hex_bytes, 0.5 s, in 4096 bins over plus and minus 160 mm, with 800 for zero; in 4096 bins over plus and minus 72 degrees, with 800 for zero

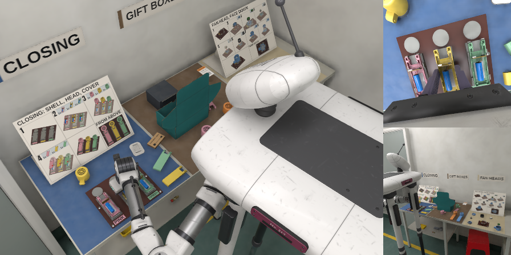R -254 1234 727, -16 97 19, 75 0 66, 37. Base. Camera 1283, 1 76 65, 100 -1 0

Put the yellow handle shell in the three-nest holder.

7C87FE8EF8147EE7EEC0C800800800
